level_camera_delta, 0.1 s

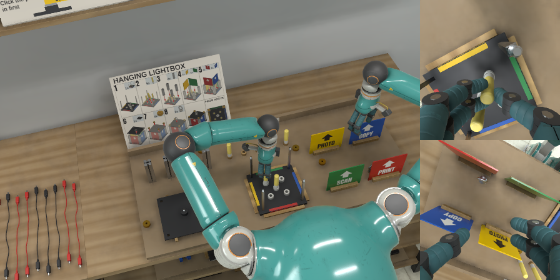R 403 1312 1105, 0 100 0, -74 0 -67, 49, tips 0 -34 146, 12 33 146, -12 33 146. L 83 1450 1031, -1 100 -3, 28 3 96, 2, tips 0 11 144, 12 -10 146, -12 -7 146. Base. Camera 1549, -6 77 63, 100 8 0

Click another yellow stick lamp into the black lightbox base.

R500500501500500500501t500500500i500501500m500501500 L499502499499500500498t500487495i500512495m500510496 B500500500
